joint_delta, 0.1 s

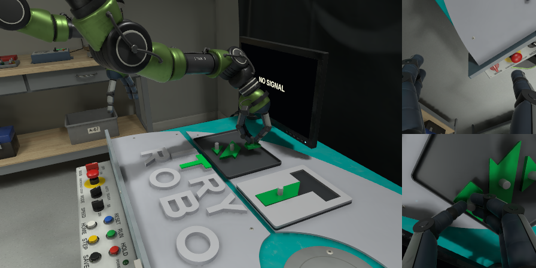R joints 30 22 59 -39 -67 -104, 520 -544 56, 0 0 -100, 8 100 0, 4, tips 0 -11 144, 12 10 145, -12 11 147. L joints -29 42 39 20 -116 32, 545 -78 134, 0 0 -100, -100 0 0, 126, tips 0 75 145, 12 -74 147, -12 -74 147. Torso joints 769. Camera -307 -676 459, 85 31 -42, 32 -95 -5

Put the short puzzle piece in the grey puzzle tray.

R500508467493520517498t500501500i500500501m500498499
